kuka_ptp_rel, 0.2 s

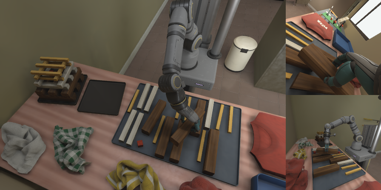R joints 25 27 30 91 26 51 -81, 525 95 128, 1 0 -100, 39 92 0, 37, tips 13 16 104, 18 64 105, 4 65 105. Torso joints 536. Base. Camera 904 56 790, -56 -23 -80, -34 94 -3

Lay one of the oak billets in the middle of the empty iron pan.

PTP_REL {A1 6.07, A2 -2.49, A3 -1.41, A4 3.52, A5 2.88, A6 0.38, A7 -3.01}
GRIP(21.8)
SET_thumb({thumb_x 0.1, thumb_y 2.0, thumb_z 0.0})
SET_index({index_x -0.7, index_y -2.8, index_z -0.1})
